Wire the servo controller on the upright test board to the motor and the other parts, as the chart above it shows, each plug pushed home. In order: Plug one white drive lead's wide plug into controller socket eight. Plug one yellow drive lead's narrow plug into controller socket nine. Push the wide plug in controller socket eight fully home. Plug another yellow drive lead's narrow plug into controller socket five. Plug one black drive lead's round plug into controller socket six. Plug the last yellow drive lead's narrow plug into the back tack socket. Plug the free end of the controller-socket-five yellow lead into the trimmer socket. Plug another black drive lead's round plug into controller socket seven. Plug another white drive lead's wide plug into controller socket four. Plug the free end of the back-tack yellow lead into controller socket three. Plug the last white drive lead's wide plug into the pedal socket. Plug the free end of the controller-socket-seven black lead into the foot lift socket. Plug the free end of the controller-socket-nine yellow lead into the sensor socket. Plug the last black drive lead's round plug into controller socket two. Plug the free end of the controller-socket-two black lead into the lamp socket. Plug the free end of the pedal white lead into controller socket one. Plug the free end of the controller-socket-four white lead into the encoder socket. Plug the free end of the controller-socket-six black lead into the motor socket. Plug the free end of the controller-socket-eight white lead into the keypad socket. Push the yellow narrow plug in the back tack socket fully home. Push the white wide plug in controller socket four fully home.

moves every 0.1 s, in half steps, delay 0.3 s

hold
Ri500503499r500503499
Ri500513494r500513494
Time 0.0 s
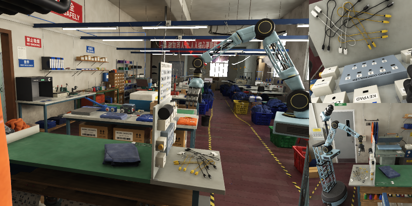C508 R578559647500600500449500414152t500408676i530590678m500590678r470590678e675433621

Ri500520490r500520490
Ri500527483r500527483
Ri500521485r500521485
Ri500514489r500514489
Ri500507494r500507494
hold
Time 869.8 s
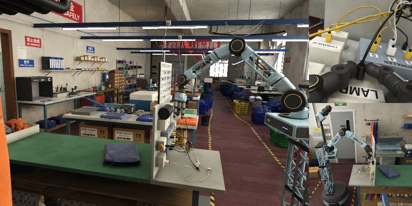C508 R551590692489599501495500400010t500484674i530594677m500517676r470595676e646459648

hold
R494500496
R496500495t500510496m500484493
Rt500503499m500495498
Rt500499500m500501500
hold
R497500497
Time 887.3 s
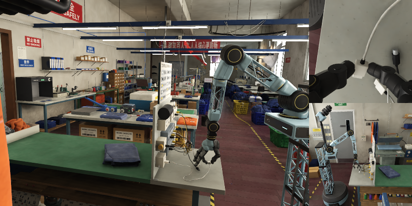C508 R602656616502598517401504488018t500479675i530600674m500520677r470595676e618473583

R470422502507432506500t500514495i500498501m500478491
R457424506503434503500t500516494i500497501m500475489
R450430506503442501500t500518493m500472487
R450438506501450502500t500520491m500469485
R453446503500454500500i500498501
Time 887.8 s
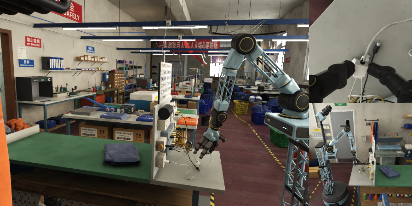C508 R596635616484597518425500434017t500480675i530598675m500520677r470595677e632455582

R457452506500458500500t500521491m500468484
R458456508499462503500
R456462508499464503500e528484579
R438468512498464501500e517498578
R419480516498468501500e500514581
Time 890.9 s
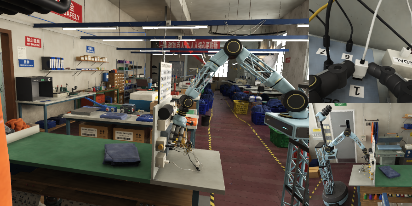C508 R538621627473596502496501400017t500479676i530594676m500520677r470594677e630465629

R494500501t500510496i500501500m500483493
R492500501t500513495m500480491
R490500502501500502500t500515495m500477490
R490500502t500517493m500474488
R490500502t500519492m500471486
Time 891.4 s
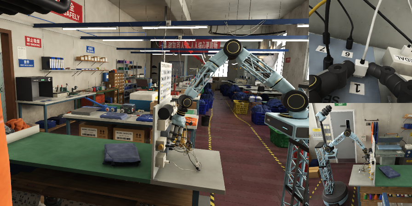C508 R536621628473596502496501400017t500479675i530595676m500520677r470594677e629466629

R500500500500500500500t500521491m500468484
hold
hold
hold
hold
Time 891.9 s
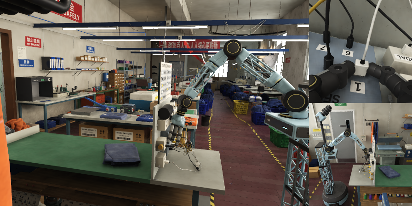C508 R536621628473596503496502400016t500480675i530595676m500519677r470594677e629466629

hold
Rt500511496m500481493
Rt500501500m500498500
Rt500499500m500501500
hold
Rt500499499m500500499
hold
Rt500496500m500503500
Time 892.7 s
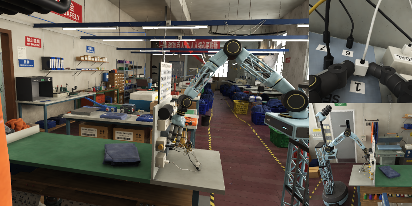C508 R536621628473596503496502400020t500478676i530595676m500522677r470594677e629466629

Rt500495500m500504500
Rt500496500
Rt500497500i500514492r500515492
R505500498501504502500i500517491m500501501r500519490
R515500495499508503500i500517490r500518489
R524504494498512505500i500515490r500513491
R525510498498514505500t500499500i500513490r500510492
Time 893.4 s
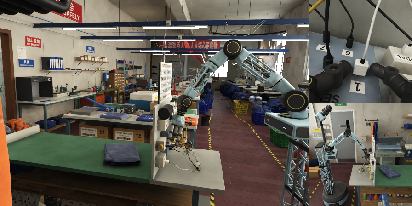C508 R536621628473596503496502400029t500473675i530598675m500525677r470598675e629466629

R519514498498512505500r500509493
R508510499i500505496
R502502499500502500500r500504496
Ri500501499
Rt500502500m500497500
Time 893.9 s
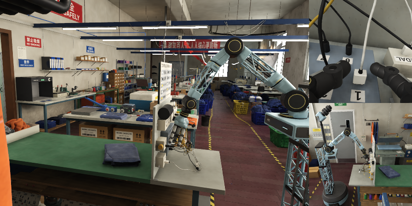C508 R541623627469595504486499401031t500472675i530623659m500526678r470622660e629463623

Rt500506500m500494500
Rt500509500m500491500
Rt500511500m500490500
Rt500504499i500502498m500493498r500499501
Rt500499500i500503497m500499500r500501500
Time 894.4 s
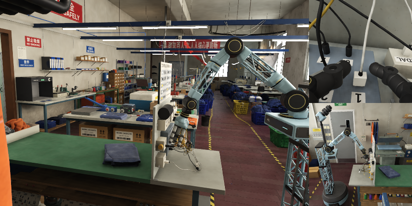C508 R541623627469595504485500401024t500475675i530622660m500522678r470624657e629463622

Rt500501500m500498500
Rt500503501
hold
Rt500501500m500497499
Rt500507497i500501499m500488496r500498502
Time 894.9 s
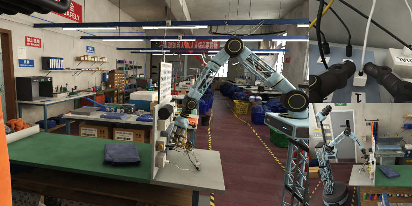C508 R541623627469595504485500401012t500480675i530621661m500515678r470625656e629463622

Rt500505498i500495504m500490497r500493506
R498500501i500493506m500493498r500490508
R496498500i500494505r500491507
R491498500m500497499
R487498499t500502499r500496503
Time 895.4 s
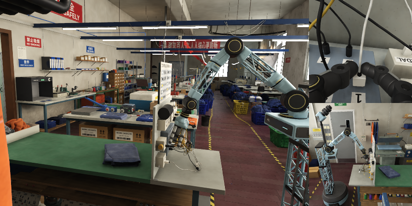C508 R541623627469595504485500401001t500484675i530618663m500509676r470621660e629463622

R485498500
R483498501i500502499r500499501
R480498500r500501499
R481498502
R483496501
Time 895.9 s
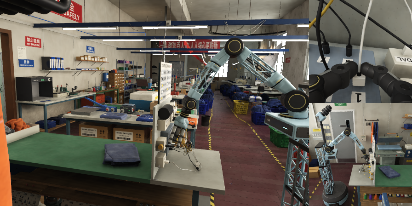C508 R540623627470595504485500401001t500484675i530611668m500509677r470611668e629464623

Rt500503500i500499501
hold
hold
Ri500500499m500497499
R485496500t500501500i500503498m500498500r500506495
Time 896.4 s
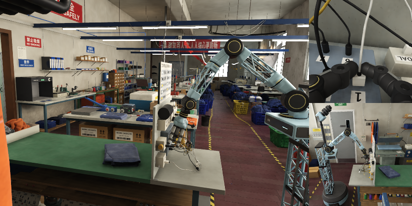C508 R539623627470595504485500401001t500484675i530612667m500509677r470608670e628464623

R489496500i500504497m500499500r500508494
R491496500t500501500m500499500r500504497
Rt500498500i500504496m500503500r500513490
Rt500496500i500510492m500507500r500510492
R491498500t500495500m500508500r500509493
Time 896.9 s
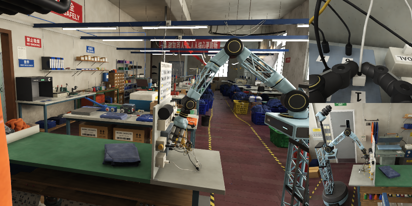C508 R539623627470595504485500401002t500485675i530615665m500510677r470609670e628464623

Rt500495501m500507501r500505496
Ri500505496r500505496
Rt500496501i500504497r500505496
Rt500497501r500505495
Rr500505496
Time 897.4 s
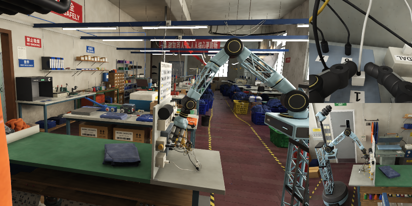C508 R539623626470595504485500401012t500482675i530621660m500517678r470617664e628464623

Rm500499500r500505496
hold
R502500499t500496500m500503500r500502498
R506498499
R516496497t500498500m500503500
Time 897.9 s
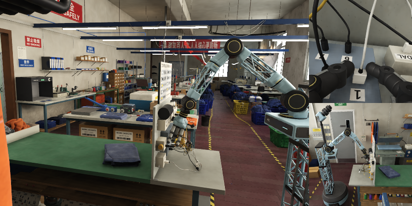C508 R538623627469595504485500401018t500478676i530624658m500519678r470622659e628464623

R525492493
R535486491t500499500m500503500
R544476492499500498500t500495500m500506500
R557474495499500494500t500492500m500509500
R570476500499500487500t500490500m500510500
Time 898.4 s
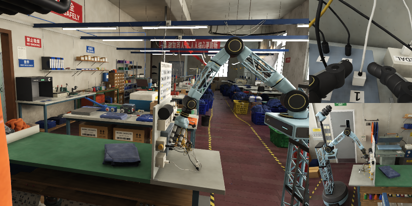C508 R542622626469595504485500401024t500475676i530624658m500522678r470624657e631460621

R581482506498500481500t500489500m500511500
R588488512496500476500t500488500m500511500
R595492517493500470500t500488500m500512500
R598494518494500467500t500488499m500512499
R595494517494500467500t500488500m500512500
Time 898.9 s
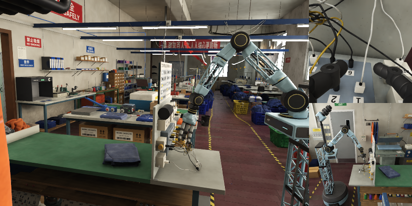C508 R560616626478598504485500401049t500463677i530624658m500535678r470624657e641452625

R595494517494500467500t500487500m500511500
R593494518494500467500t500487500m500511500
R589494518495500469500t500487500m500511500
R575496511495500474500t500488500m500512500
R552498508496500482500t500488500m500512500
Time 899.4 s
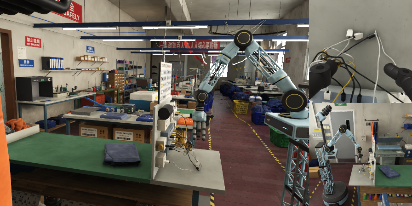C508 R586614630505600499486500401084t500446676i530624658m500553678r470624657e649449634

R530500504497500488500t500490500m500509500
R512500503t500493499
R503500501
Rt500499499
Rt500499500
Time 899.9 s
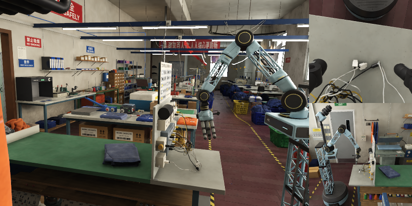C508 R602613633521598496486499401117t500429677i530624658m500569678r470624657e651449637

R500502500500506500500t500506500m500498500
R500504500500518500500t500510500m500494500
R501506502501538502500t500512500m500491500
R502508504501562502500m500490500
R502512504500580504500t500505500m500489500
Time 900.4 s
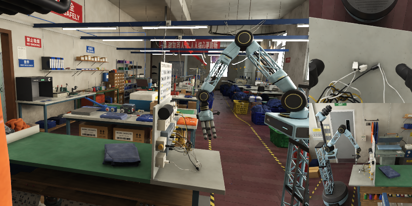C508 R602614633522597496482500402116t500430676i530624658m500569678r470624657e650450637

R502514504500590504500t500504500m500489500
R503514503502592504500t500505500m500489500
R503512501502592504500t500507500m500489500
R503512501502592504500t500508500m500489500
R503512503503592503500t500508500m500488500
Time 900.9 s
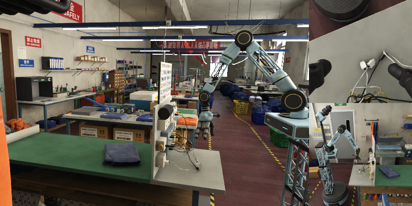C508 R602617633513598485425499434089t500441676i530624658m500553678r470624657e652449637

R504514500503592503500t500509500m500488500
R503514497503592503500t500510500m500488500
R502514499504592500500t500511500m500488500
R502514499504592500500t500512500m500494500
R503514497504592500500t500512500m500494500
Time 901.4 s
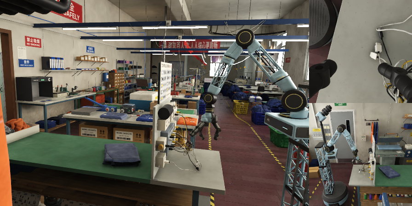C508 R602620634495599484401498515061t500452676i530624658m500536678r470624657e652447633

R503514497504590498500t500512500
R501512497504588498500t500502499m500495498
R499512498505582496500t500508497i500498501m500486495r500496504
R500512496503578497500t500503500i500501499m500501500r500500499
R498512495503572497500t500503501m500504502r500501499
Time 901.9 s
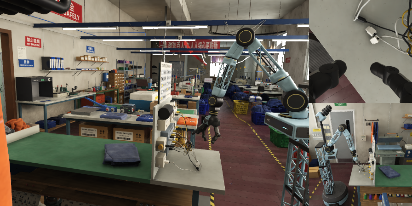C508 R603624633487599495448497585034t500468676i530624658m500525678r470624657e646446620

R499512498503568497500t500502501
R496514495504568498500t500504499i500502498m500494498r500499501
R489520494504568498500t500501500i500503497m500501500r500500501
R484526494504566500500
R476532491506564499500i500504496r500501499
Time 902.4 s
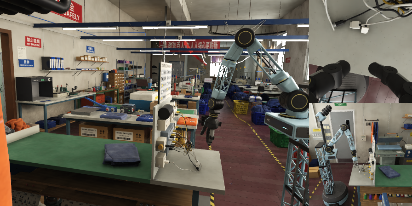C508 R602627633490599505510496599029t500471676i530622659m500524678r470625657e639449604

R474536490509564500500
R468536488509562500500i500504496
R468538488509560500500r500503497
R467540490508560499500
R467540490508560499500e469612378
